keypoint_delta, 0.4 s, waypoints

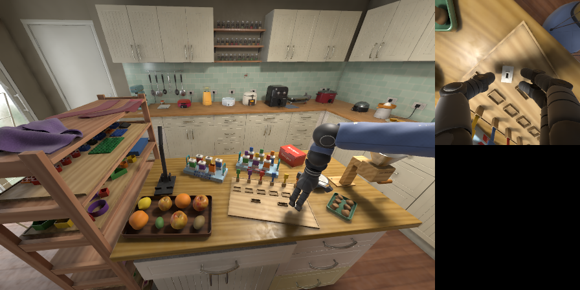R 397 588 473, 0 100 -1, -80 -1 -61, 50, tips 0 -37 176, 15 35 178, -15 35 178. Base. Head -5 30. Camera 641, 0 50 87, 100 0 0

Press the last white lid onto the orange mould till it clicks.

R499500501499500494502500505t500500500i500500500m500500500 B500500500 E501500
